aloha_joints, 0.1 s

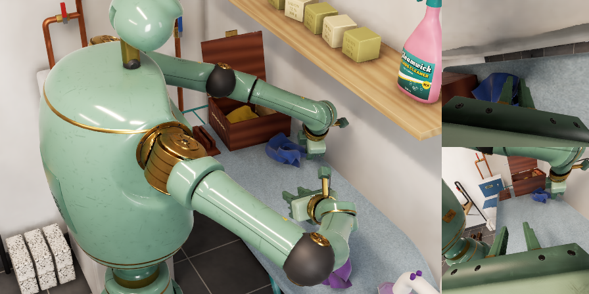R joints 70 66 -96 110 -38 43 -110, 383 -144 1017, 1 93 -37, 100 -2 -1, 32. L joints 73 -2 -88 38 83 -102 57, 595 124 901, 15 39 -91, -30 -86 -41, 13. Torso joints 402. Base. Camera -268 -1173 2016, 33 75 -58, 91 -41 -1
[1.277, -0.028, -1.533, 0.658, 1.454, -1.779, 1.002, 0.11, 1.221, 1.150, -1.680, 1.918, -0.665, 0.756, -1.921, 0.29, 0.402, 0.000, 0.000, 0.000]

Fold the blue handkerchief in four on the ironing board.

[1.275, -0.020, -1.510, 0.648, 1.471, -1.759, 0.963, 0.07, 1.221, 1.150, -1.680, 1.917, -0.665, 0.757, -1.922, 0.29, 0.402, 0.000, 0.000, 0.000]
